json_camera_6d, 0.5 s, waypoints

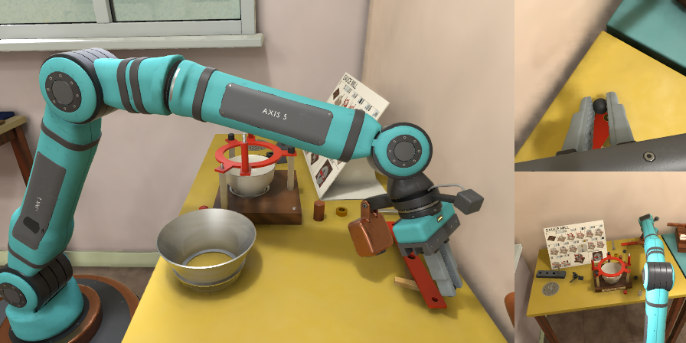R 300 175 537, 37 93 1, -74 30 -61, 16. Base. Camera 455, -2 -90 -43
{"arm": {"position": [0.300, 0.175, 0.537], "rotation": [0.566, -0.222, -0.794, -0.735, 0.299, -0.608], "gripper": 0.016}, "base": [0.000, 0.000, 0.000]}

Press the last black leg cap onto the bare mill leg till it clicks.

{"arm": {"position": [0.166, 0.007, 0.567], "rotation": [0.566, -0.221, -0.794, -0.735, 0.301, -0.608], "gripper": 0.000}, "base": [0.000, 0.000, 0.000]}
